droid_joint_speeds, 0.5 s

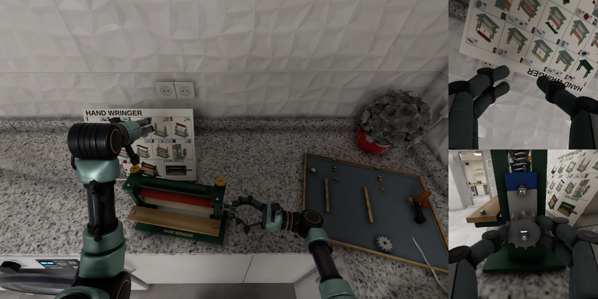R joints -2 4 75 97 -81 -16, 429 -38 106, 18 98 0, 98 -18 -1, 32, tips 0 -25 145, 12 24 146, -12 25 146. L joints 15 2 126 -3 -89 -69, 589 263 322, 78 8 -62, -27 94 -22, 34, tips 0 26 145, 12 -25 147, -12 -25 147. Torso joints 898. Base. Head 0 49. Camera 131 0 757, 66 0 -75, 0 -100 0

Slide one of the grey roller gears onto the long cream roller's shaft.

[0.01, -0.06, -0.01, -0.06, 0.01, 0.00, 0.86, 0.000, 0.000, 0.000, 0.000, 0.000, 0.000, 0.000, 0.000, 0.000, 0.00, 0.00, 0.00, 0.00, 0.00, 0.00, 0.73, 0.000, 0.000, 0.000, 0.000, 0.000, 0.000, 0.000, 0.000, 0.000, 0.000, 0.000, 0.000, 0.000, 0.00, 0.00]
